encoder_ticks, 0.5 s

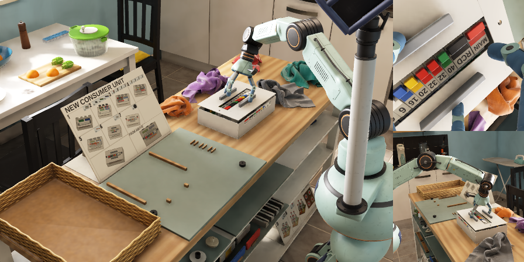R joints 28 50 61 31 79 -67, 573 -175 127, 3 51 -86, 87 41 27, 109, tips 0 -72 146, 40 23 148, -61 34 146. Torso joints 301. Base. Camera -331 1342 1074, 49 -68 -54, -81 -59 0
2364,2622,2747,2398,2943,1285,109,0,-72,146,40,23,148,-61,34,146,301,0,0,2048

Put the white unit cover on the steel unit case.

2363,2629,2754,2398,2929,1280,94,1,-57,148,40,23,148,-47,17,148,301,0,0,2048
